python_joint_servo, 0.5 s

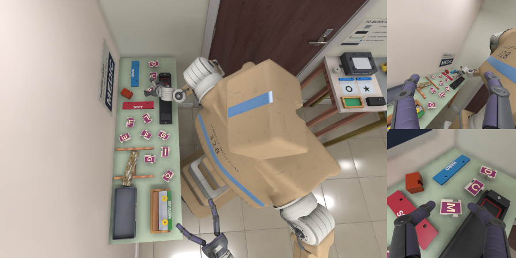R joints -40 18 9 97 39 -47 145, 94 -615 76, 11 -70 -71, -99 -15 0, 65, tips 0 -41 146, 0 40 147. L joints 9 48 -13 126 -51 26 165, 279 99 437, 3 -100 -7, -91 -6 42, 126, tips 0 75 146, 0 -74 147. Torso joints 736. Base. Camera 307 32 1258, -23 -23 -95, -83 55 7
right.servo_j([-0.698, 0.309, 0.151, 1.686, 0.687, -0.818, 2.530])
right.gripper.move(0.065)
right.move_thumb(0.000, -0.041, 0.146)
right.move_index(0.000, 0.040, 0.147)
left.servo_j([0.165, 0.834, -0.231, 2.205, -0.898, 0.460, 2.882])
left.gripper.move(0.126)
left.move_thumb(0.000, 0.075, 0.146)
left.move_index(0.000, -0.074, 0.147)
torso.move(0.736)
base.move(0.000, 0.000, 0.000)

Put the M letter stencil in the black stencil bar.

right.servo_j([-0.631, 0.300, 0.165, 1.520, 0.604, -0.712, 2.598])
right.gripper.move(0.064)
right.move_index(0.000, 0.041, 0.147)
